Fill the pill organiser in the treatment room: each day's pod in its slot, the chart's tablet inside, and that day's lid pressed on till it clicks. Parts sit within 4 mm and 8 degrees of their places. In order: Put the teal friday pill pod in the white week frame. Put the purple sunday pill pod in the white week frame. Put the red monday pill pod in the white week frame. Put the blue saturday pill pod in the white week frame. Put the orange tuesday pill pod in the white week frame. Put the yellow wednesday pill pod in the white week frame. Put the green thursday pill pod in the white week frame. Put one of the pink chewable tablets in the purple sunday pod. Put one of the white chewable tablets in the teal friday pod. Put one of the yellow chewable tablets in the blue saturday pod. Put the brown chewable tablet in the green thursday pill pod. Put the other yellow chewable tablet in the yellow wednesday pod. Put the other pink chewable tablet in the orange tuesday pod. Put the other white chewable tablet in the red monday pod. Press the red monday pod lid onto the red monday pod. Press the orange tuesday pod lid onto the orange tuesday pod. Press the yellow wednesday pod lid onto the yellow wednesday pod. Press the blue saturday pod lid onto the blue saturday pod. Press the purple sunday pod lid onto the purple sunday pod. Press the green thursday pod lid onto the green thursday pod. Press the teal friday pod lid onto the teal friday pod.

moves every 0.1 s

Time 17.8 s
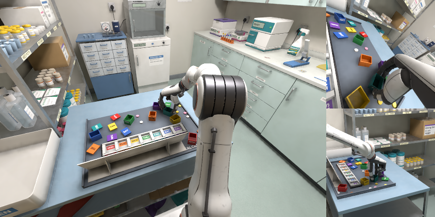C539 R510649426500600500417500556048t521532676i534600678m509601678r486557589l470557580e531549316

Rr500500496
Rr500501496l500501497
R500497499t501512498r500501496l500501497
R499489497500501500500
R498481492500502500500i499494499r500501496l500501497
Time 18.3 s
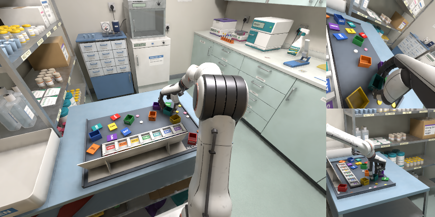C540 R510646425500600500418500557047t521531676i534599678m509600678r486558583l470558575e531549314

R495477481500506500500
R491476471500511500500
R488481463500514500500r499502498l500501498
R487488458500516500500
R486494458500516500500
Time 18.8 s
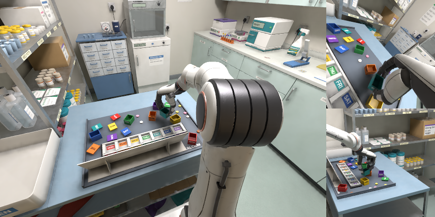C539 R505638410499600500431500573047t521531676i533599678m509600678r486560580l469560572e528539292

R486497457499516500500
R486499457499515500500
R486500457499515499500
R487501460499515499500
R488504464500513500500
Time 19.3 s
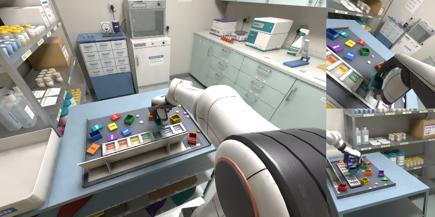C539 R497638385500600500459499591047t521531676i533599678m509600678r486560579l469560572e527537263

R492510474499510500500
R495513484499506500500
R497509492499503500500
hold
hold
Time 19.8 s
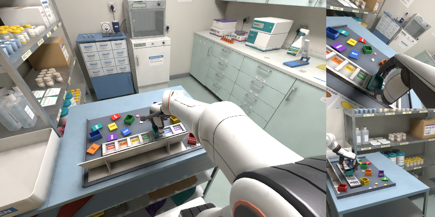C539 R494642379500600500467500594047t521531676i533599678m509600678r486560579l469560572e529538256

hold
hold
hold
R501500500
R501501501
hold
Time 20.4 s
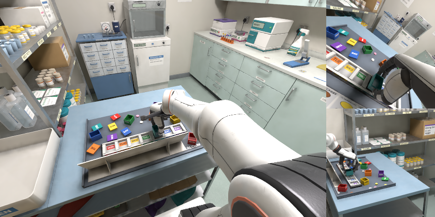C539 R495642379500600500467500594047t521531676i533599678m509600678r486560579l469560572e529538256

hold
hold
R500506500
R500513500
R500514500
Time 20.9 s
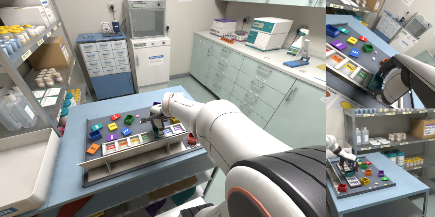C539 R494646379500600500467500594047t521531676i533599678m509600678r486560579l469560572e529538258

R500510500t500509499i500495499m500496499r500501500
R501505499t500503500i500498500m500499500
Rt500499500i500501500m500501500r500499500
Rt500499500i500502500m500501500r500499500
R500500500500501499500t500498500i500502500m500502500
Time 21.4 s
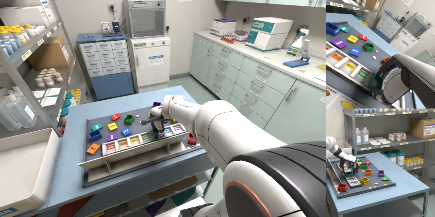C539 R495648379500600500467500594051t521529677i534601678m509601678r486559579l469560572e529537259

Rt500498500i500503500m500503500
R500500500500500500500t500496500i500506500m500505500r500500502l500499502
Rt500497500r500499503
Rt500499500m500503500r500498508l501497507
Rr500499506l502496506
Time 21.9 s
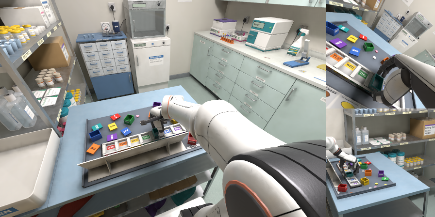C539 R494648379500600500467500594060t521526677i534607678m509606678r486558583l469558575e529537259

Rr500499504l501498507
Rr500500503l501499505
Rr500500503l500501504
Rr500500503l500500503
Rr500500503
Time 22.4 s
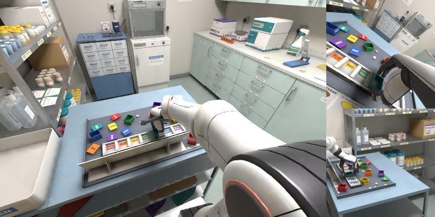C539 R494648379500600500467500594060t521526677i534607678m509607678r486558590l469556584e529537259

R501498500t500503500i500497500m500497500r500499504
R501489501t500504500m500498500r500500502l501500500
R500481504500501500500t500502500m500498500r500500502l501500500
R499480516500503500500t500503500i500498500m500498500r499500500
R498484530500506500500t500499500i500499500m500499500r500500501
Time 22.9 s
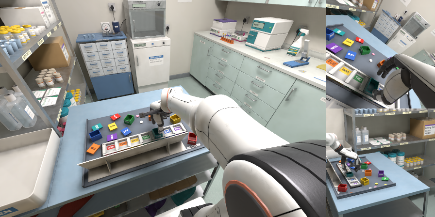C539 R494641384500600500471500596053t521530677i534604678m509604678r486557593l470556584e529537260

R497491542500509500500t500499500
R497496550500511500500t500499500i500501500
R497499553501512500500
R497500555501512500500
R496500554501512500500
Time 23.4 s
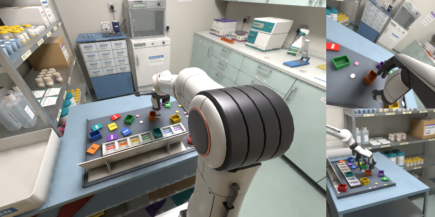C539 R493640412500600498491502600054t521528677i534604678m509604678r486557594l470556584e523538283

R497500553502512500500
R497499552502511499500
R497500548502510499500
R498500540502509500500
R499499529502507500500
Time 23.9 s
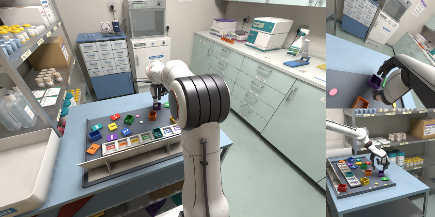C540 R492640437500600498511502599054t521528677i534604678m509604678r486557594l470556584e518545307

R499498515502504500500
R499499504
hold
hold
hold
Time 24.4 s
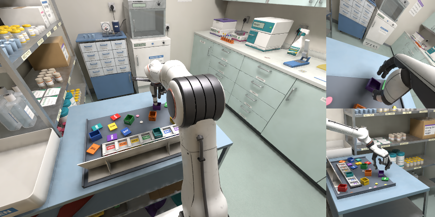C539 R491640440500600500513501599054t521528677i534604678m509604678r486557594l470556584e517547310

hold
R500498499
hold
hold
hold
R501511499
